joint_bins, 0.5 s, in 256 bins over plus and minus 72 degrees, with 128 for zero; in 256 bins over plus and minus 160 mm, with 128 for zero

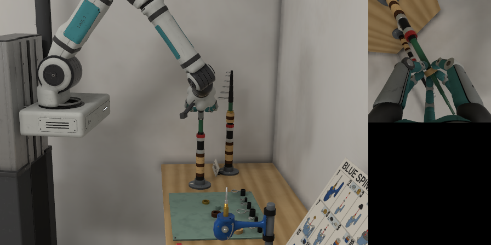R joints -1 25 120 66 64 -140, 497 216 298, -6 82 -57, -4 57 82, 25, tips 0 -19 146, 19 -6 146, 12 17 146, -12 17 146, -19 -6 146. Torso joints 744. Camera 629 -1504 681, -11 96 -25, 99 11 1

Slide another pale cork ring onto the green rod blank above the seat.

121 133 128 121 109 132 18 128 128 128 127 128 127 128 128 128 128 128 128 128 128 128 128
